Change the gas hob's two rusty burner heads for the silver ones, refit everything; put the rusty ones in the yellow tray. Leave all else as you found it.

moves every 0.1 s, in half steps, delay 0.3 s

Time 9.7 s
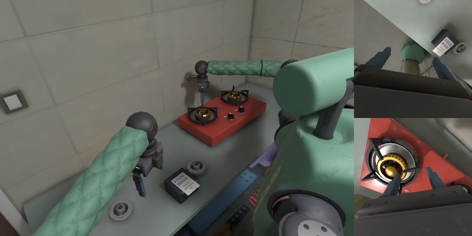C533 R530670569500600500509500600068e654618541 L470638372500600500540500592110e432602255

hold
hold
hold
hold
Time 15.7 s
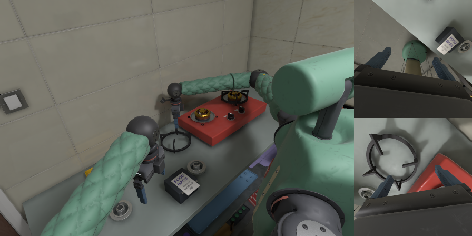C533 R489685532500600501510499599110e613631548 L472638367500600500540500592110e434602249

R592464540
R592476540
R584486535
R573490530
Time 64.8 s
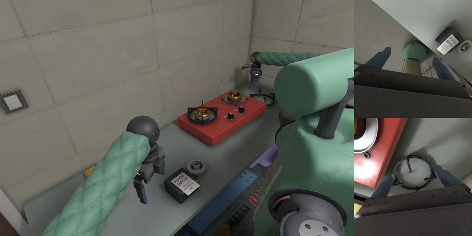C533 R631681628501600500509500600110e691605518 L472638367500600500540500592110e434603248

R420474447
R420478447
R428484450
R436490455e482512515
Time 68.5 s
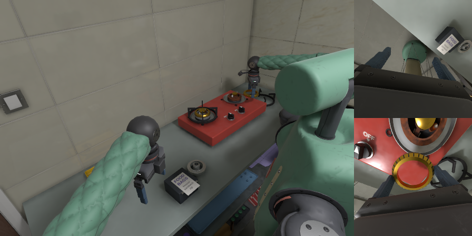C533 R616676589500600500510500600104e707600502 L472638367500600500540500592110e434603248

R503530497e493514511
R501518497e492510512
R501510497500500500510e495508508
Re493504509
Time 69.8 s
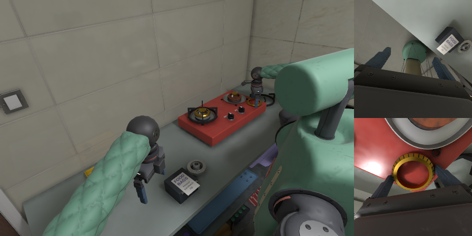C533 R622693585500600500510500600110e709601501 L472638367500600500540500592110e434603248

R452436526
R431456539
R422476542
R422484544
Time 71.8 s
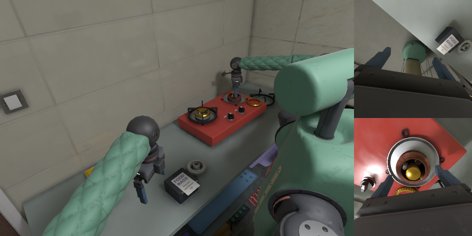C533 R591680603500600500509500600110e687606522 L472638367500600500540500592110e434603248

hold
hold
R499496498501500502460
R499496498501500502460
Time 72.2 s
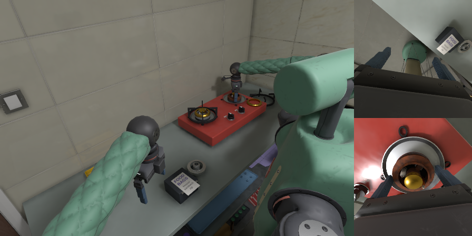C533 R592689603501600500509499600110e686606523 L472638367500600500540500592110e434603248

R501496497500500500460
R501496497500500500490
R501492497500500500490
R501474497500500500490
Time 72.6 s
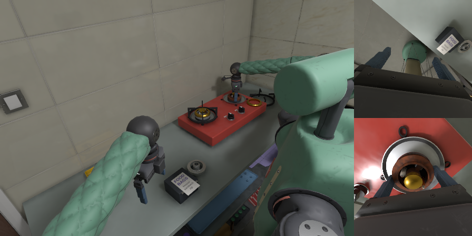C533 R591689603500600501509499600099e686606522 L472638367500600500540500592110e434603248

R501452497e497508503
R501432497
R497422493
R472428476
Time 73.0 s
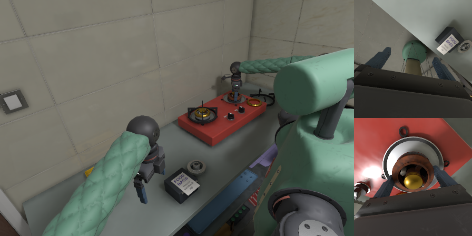C533 R592686603500600500509500600099e686606522 L472638367500600500540500592110e434603248

R443446457
R424468445
R413482439
R412490435e458520531
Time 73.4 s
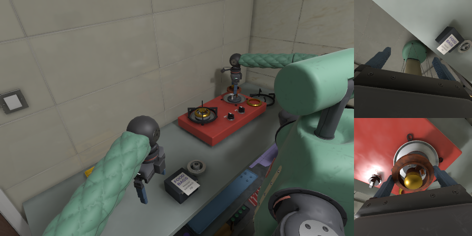C533 R587672600500600501509499600099e688606521 L472638367500600500540500592110e434603248

R413492434e454522532
R414490436e451520533
R413490434e443520536
R413492434
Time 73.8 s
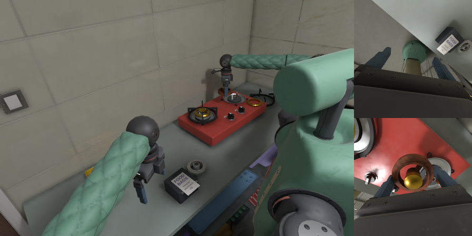C533 R571670589500600501509499600099e681608526 L472638367500600500540500592110e434603248

R413494434
R412496435
R412496435
R413494434
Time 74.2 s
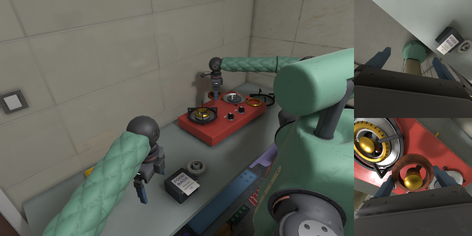C533 R550669573500600501509499600099e672612532 L472638367500600500540500592110e434603248

R413494432
R413494434
R412496435
R412496435e400526529
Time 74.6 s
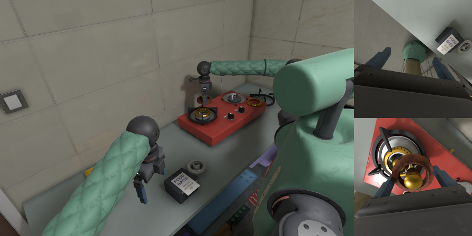C533 R530669559500600501509499600099e658616539 L472638367500600500540500592110e434603248

R412494435e400524524
R413494434e399522521
R413498432e391524517
R415502438
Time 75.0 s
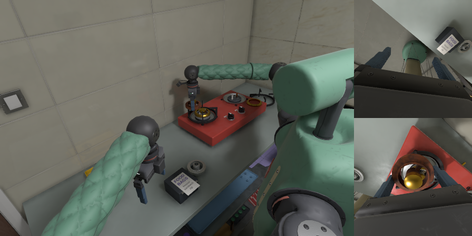C533 R511669546500600501509499600099e640622545 L472638367500600500540500592110e434603248

R414510436
R416518435
R416522435
R417524437
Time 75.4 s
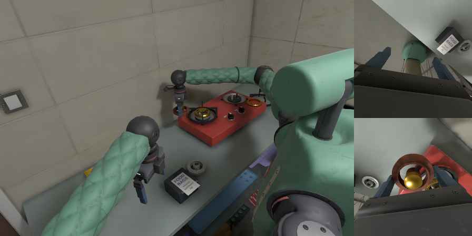C533 R492670532500600501509499600099e620626548 L472638367500600500540500592110e434603249

R417524437e394526491
R417526437e390522486
R417524437e397522483
R416526435
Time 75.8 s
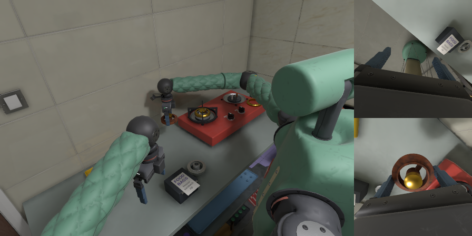C533 R473676519500600500509500600099e599632548 L472638367500600500540500592110e434603249

R417522439
R417524437
R416526435
R417526437e397522459
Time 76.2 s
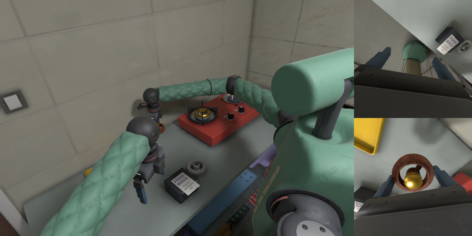C533 R455682505500600500509499600099e578636545 L472638367500600500540500592110e434602249

R417524437e398520455
R417522437e398518450
R419524438e404518448
R426524444e412520447
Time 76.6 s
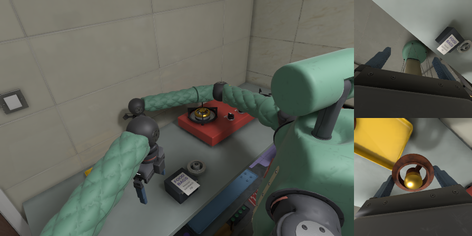C533 R439688494500600500509500600099e557641538 L472638367500600500540500592110e434602249

R435524452e421520448
R451524465e442520458
R467522474e455518466
R482518485e469514475
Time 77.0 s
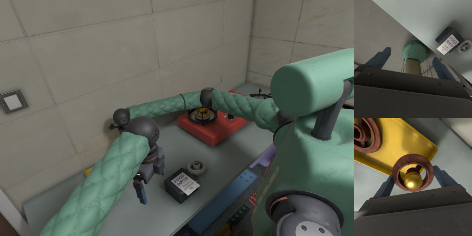C533 R421695481500600500509499600099e538645528 L472638366500600500540500592110e434602249

R494510496e482508485
R501504497
R502498499
hold
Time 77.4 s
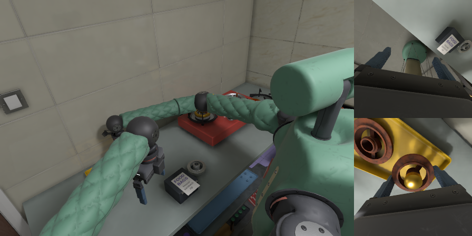C533 R412700475500600501509499600099e530647522 L472638366500600500540500592110e434602249

hold
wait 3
R503496503
hold
R503496503
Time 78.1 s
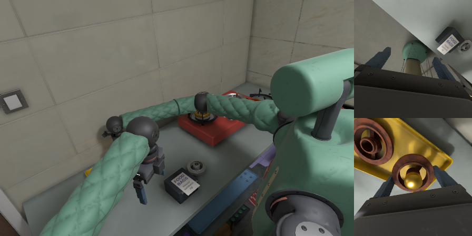C533 R412701474500600501509499600099e530648522 L472638366500600500540500592110e434602249

hold
hold
R499516496
R498536494497502499500
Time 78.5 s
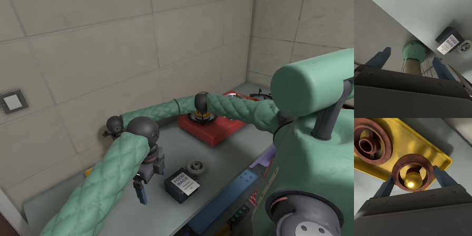C533 R412702475500600501509499600099e530648522 L472638366500600500540500592110e434602249

R499546496
R500542500500500500500
R503528501
R504514500500500500511
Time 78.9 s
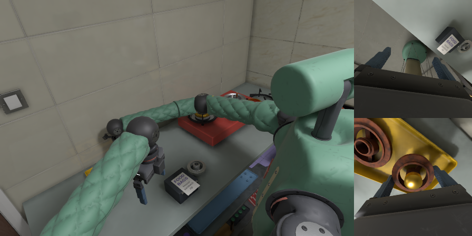C533 R411707474501600500510500600099e530650521 L472638366500600500540500592110e434602249

R504504500
hold
hold
hold
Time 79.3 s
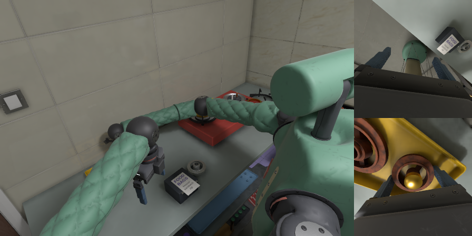C533 R411713474501600500509500600105e530653520 L472638366500600500540500592110e434602249

hold
R502480499
R503462501
R504460500
R504470499e490490495
R504482499e490490495
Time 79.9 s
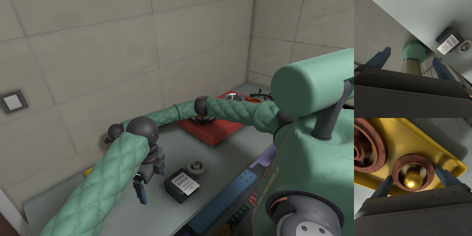C533 R412712474501600500509500600110e530653520 L472638366500600500540500592110e434602249

Re491500493
hold
R502498499500500500460
R502498499501500502460
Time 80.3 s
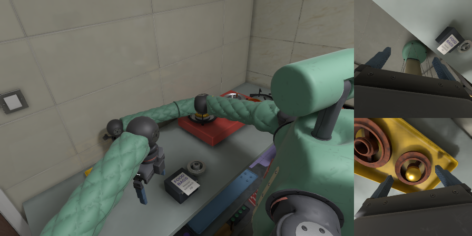C533 R412706474501600500509500600110e530650521 L472638366500600500540500592110e434602249

R503496501501500502460
R503496501500500500460
R502496499500500500460
R502498499500500500460
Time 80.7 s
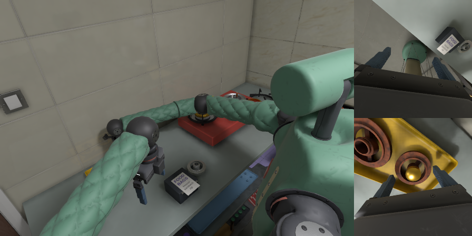C533 R412706474500600500509500600089e530650521 L472638366500600500540500592110e434602249

R503498501500500500462
hold
R503494501
R502470499
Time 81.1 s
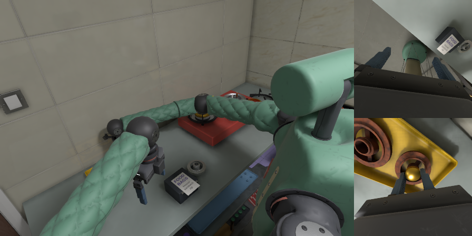C533 R412706474500600500509500600038e530650521 L472638366500600500540500592110e434602249

R507446497
R536442493500496500500
R569452489500492500500e536486527
R589472488498490501500e551494534
R601488486497490499500e560502535
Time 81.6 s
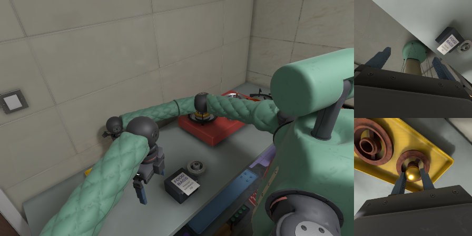C533 R412701474500600500509500600038e530648522 L472638366500600500540500592110e434602249

R605500484499490498500e561510531
R603500483500490500500e562506530
R606500482499488498500
R606498482499488498500
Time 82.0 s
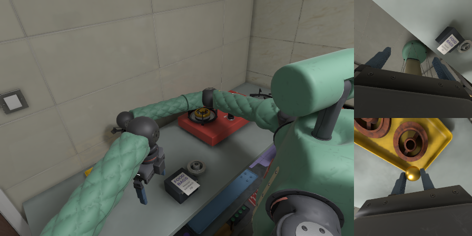C533 R430694471500600500503500600038e542646530 L472638366500600500540500592110e434602249

R606498482499488498500
R606498482500490500500
R606500482500490500500e566494522
R604500482499488498500
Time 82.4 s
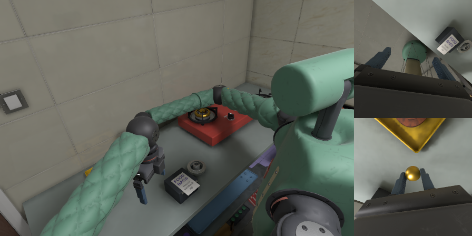C533 R452695468500600500495500600038e557646537 L472638366500600500540500592110e434602249

R602498481499488498500
R604498480499490498500
R604498482499490498500
R603500483500488500500
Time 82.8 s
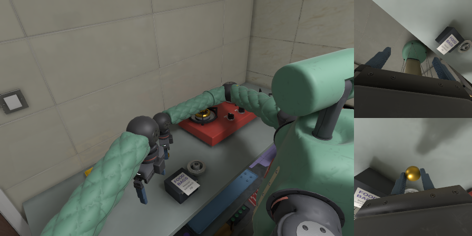C533 R474695465500600500486500599038e573644542 L472638367500600500540500592110e434602249

R590502483500490500500
R578504486499490498500
R560508488e538494505
R546512491500496500500e529494502
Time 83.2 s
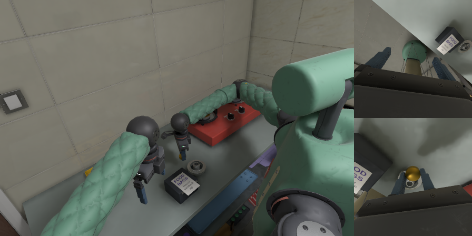C533 R496695461500600500478500598038e589643546 L472638367500600500540500592110e434602249

R530512493
R513510495
R505506496
hold
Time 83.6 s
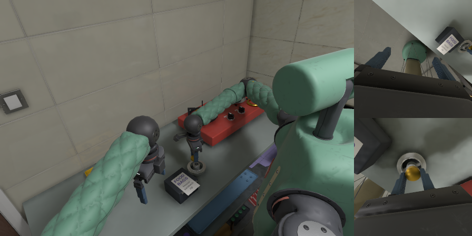C533 R510698459500600500473500596038e599642547 L472638367500600500540500592110e434602249

hold
hold
hold
hold
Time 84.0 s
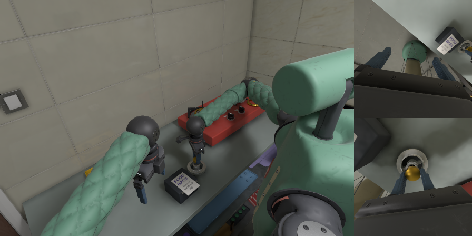C533 R512699459500600500473500596038e601642547 L472638367500600500540500592110e434602249

R499496496
hold
hold
hold
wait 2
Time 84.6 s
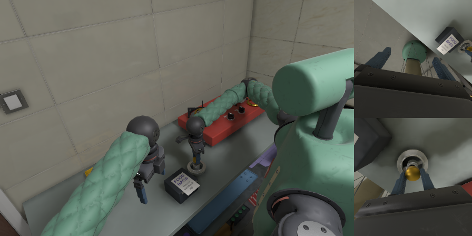C533 R511699458500600500473500596038e600642547 L472638367500600500540500592110e434602249

hold
R500514496
R500528496
R501528497
R501520497
R501516497
R499512498500500500500
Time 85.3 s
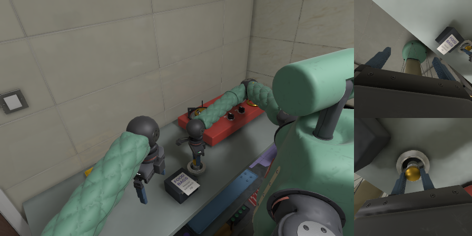C533 R511703458500600500473500596038e600644547 L472638367500600500540500592110e434602249

hold
R501500497
hold
hold
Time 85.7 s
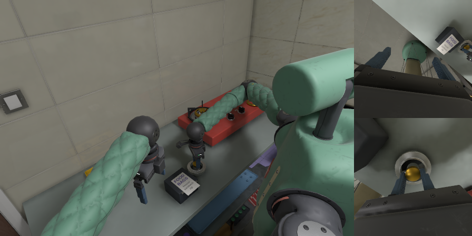C533 R511707458500600500473500596038e600646546 L472638367500600500540500592110e434602249

R501500497500500500540
R501500497500500500540
R501500497500500500540
R501498497500500500540
R501496497500500500532
hold
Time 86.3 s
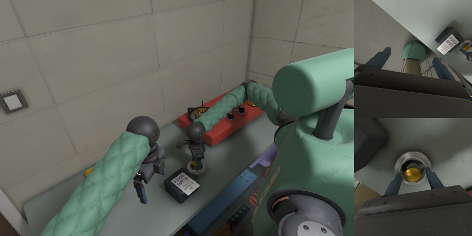C533 R511707458500600500473500596074e600646546 L472638367500600500540500592110e434602249

hold
R502498499
R500506500
R499522498
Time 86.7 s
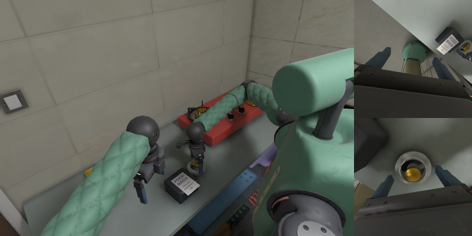C533 R511707458500600500473500596110e600646546 L472638367500600500540500592110e434602249

R499530496
R501526497
R502516499
hold
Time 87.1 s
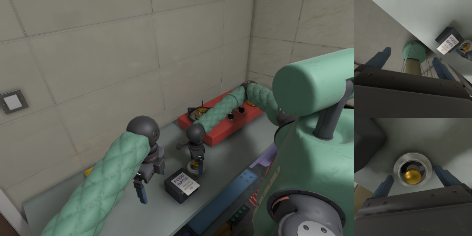C533 R511711458501600500473500596110e600647546 L472638367500600500540500592110e434602249

hold
R501498497500500500460
R501498497500500500460
R501498497500500500460
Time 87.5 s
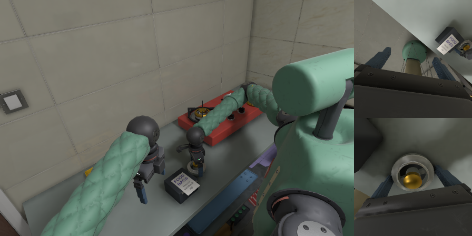C533 R511714458500600500473500596110e600649546 L472638367500600500540500592110e434602249

R501496497500500500490
R501492497500500500490
R499470498500500500490
R499442498
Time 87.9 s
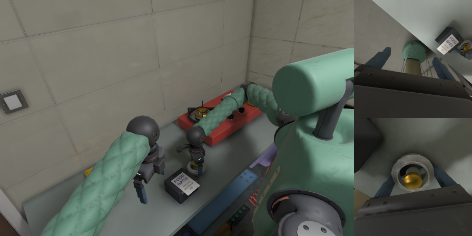C533 R511714458501600500473500596098e600649546 L472638367500600500540500592110e434602249

R502412499e492466507
R507396506e502454510
R517400528500498500500
R530412553500496500500
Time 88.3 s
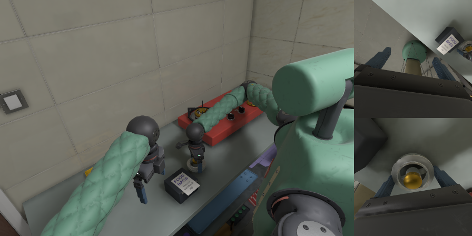C533 R511706458501600500473501596098e600647546 L472638367500600500540500592110e434602249

R544434573500496500500
R551452586500496500500
R553462589500496500500
R551464592502496499500
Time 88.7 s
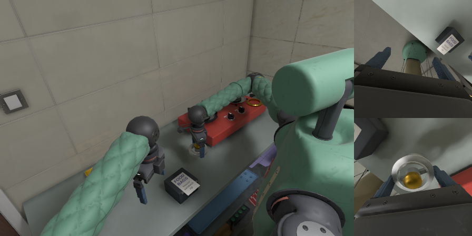C533 R516686466500600500471501596098e608636548 L472638367500600500540500592110e434602249

R551462590502496499500
R552462587500496500500
R553462591500496500500
R553462591502496499500
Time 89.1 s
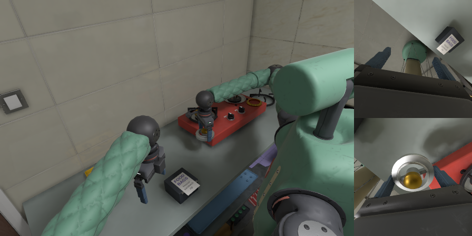C533 R527679486500600499468501595098e635625546 L472638367500600500540500592110e434602249

R554466593502496499500
R554470593502496499500e574478468
R554482593500496500500e565484467
R554490593500496500500e555484469
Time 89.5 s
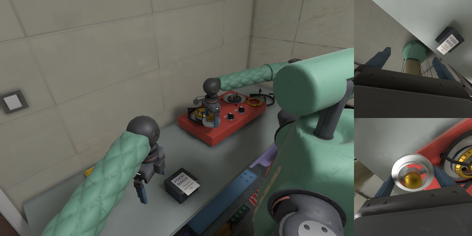C533 R538671507500600499465501594098e657616539 L472638367500600500540500592110e434602249

R555494597502496499500e551482470
R555496595502496499500e540486475
R557496594502496499500e536488476
R557496596502494499500e528488479
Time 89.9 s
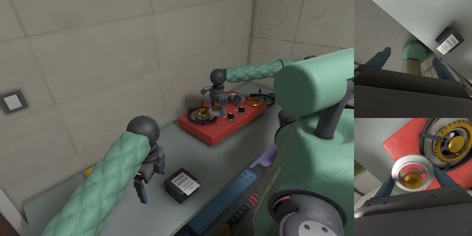C533 R549669528500600499462501593098e674611531 L472638367500600500540500592110e434603249

R554496593e522490483
R554498593500496500500e517494487
R555500597501496502500e512498491
R555502595503496501500e507500495
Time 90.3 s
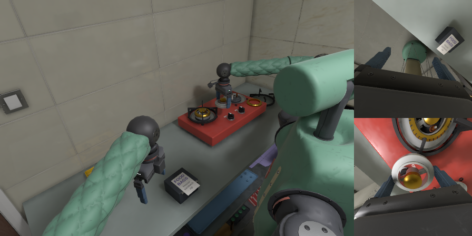C533 R560669547501600499459501591098e684607524 L472638367500600500540500592110e434603249

R554502593502496499500
R557502594502494499500
R554502593
R554502593502496499500e492506507
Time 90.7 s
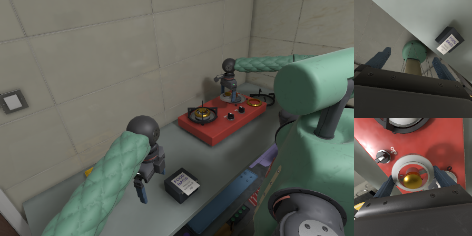C533 R573670570500600499456501590098e689606520 L472638367500600500540500592110e434602248

R548504582502496499500e487510511
R544506573502496499500e485506512
R534512556e485506512
R522514537500498500500
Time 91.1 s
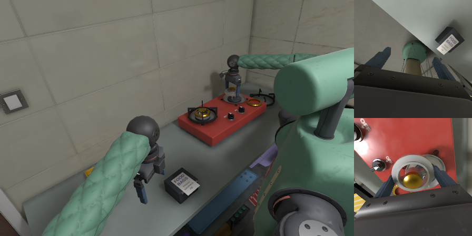C533 R585672591500600499453501588098e689605520 L472638367500600500540500592110e434603248

R512512521
R505508507
R500502500
R501498497
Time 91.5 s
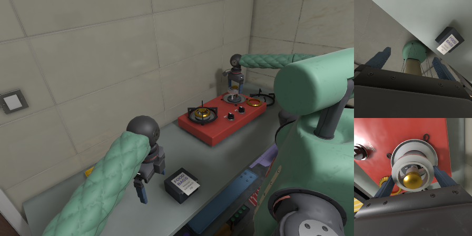C533 R591675602500600499451501587098e688606521 L472638367500600500540500592110e434603248

hold
R501494497
hold
hold
hold
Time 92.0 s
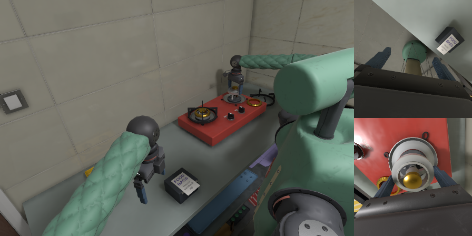C533 R592677603501600499451501587098e687606522 L472638367500600500540500592110e434603248

hold
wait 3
R500510496503500501500
R502526495
R503536497
